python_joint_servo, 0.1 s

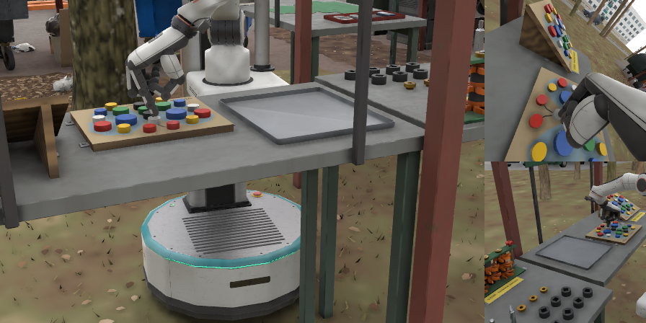R joints 18 33 78 -63 79 73, 660 -328 50, 2 -1 -100, -13 -99 1, 0, tips 30 62 114, 25 64 175, 9 62 106, -14 57 94, -31 55 85. Torso joints 398. Camera 2176 -515 483, -91 24 -35, 26 97 -1
arm.servo_j([0.311, 0.571, 1.353, -1.098, 1.383, 1.271])
arm.gripper.move(0.000)
arm.move_thumb(0.030, 0.062, 0.114)
arm.move_index(0.025, 0.064, 0.175)
arm.move_middle(0.009, 0.062, 0.106)
arm.move_ring(-0.014, 0.057, 0.094)
arm.move_little(-0.031, 0.055, 0.085)
torso.move(0.398)

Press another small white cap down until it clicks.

arm.servo_j([0.309, 0.579, 1.356, -1.091, 1.386, 1.268])
arm.move_thumb(0.030, 0.063, 0.115)
arm.move_index(0.024, 0.068, 0.177)
torso.move(0.396)
